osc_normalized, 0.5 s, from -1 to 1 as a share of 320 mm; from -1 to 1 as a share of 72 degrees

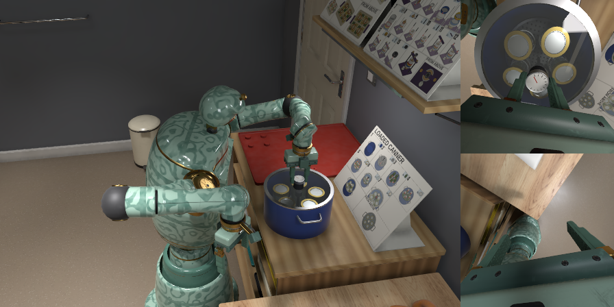R 229 -419 195, 0 0 -100, -48 -88 0, 110. L 430 -7 180, 0 0 -100, 97 25 0, 40. Base. Camera 319 -1267 1100, -9 83 -54, 99 10 -1

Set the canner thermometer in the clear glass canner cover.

[0.000, 0.000, 0.000, 0.000, 0.000, 0.000, -1.00, 0.004, -0.001, -0.002, -0.003, -0.004, 0.000, 0.98, 0.000, 0.000, 0.000]
